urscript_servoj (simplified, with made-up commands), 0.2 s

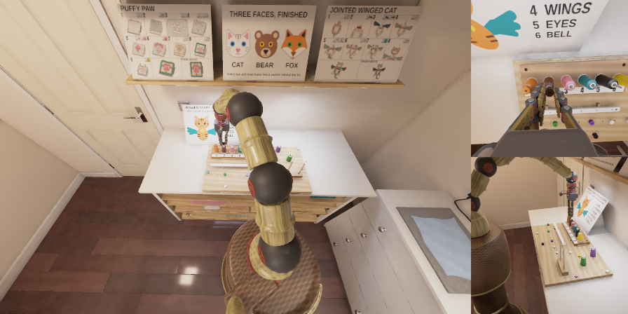R joints 12 38 21 69 0 52 19, 722 -148 1015, -1 0 -100, -52 -85 1, 18. Torso joints 328. Base. Camera 45 152 1812, 52 -30 -80, -50 -87 0
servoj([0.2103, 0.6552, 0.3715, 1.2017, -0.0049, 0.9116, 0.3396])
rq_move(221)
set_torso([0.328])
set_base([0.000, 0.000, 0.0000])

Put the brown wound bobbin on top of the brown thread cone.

servoj([0.2097, 0.6688, 0.3801, 1.1995, -0.0049, 0.8897, 0.3404])
rq_move(254)
